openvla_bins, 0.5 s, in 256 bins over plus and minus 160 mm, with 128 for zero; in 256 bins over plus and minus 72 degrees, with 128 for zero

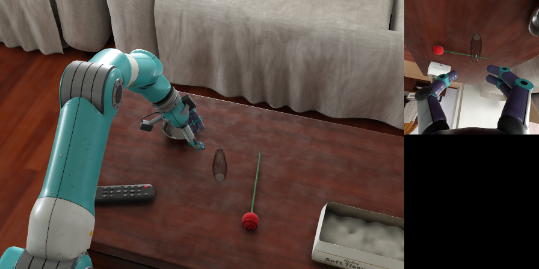R -5 8 1308, 53 60 61, -13 -65 75, 46, tips 0 -30 117, 10 30 115, -10 30 115. Camera 1124, -2 -68 -74

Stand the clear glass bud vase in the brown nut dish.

134 139 152 138 144 133 141 128 128 128 128 128 128 128 128 128
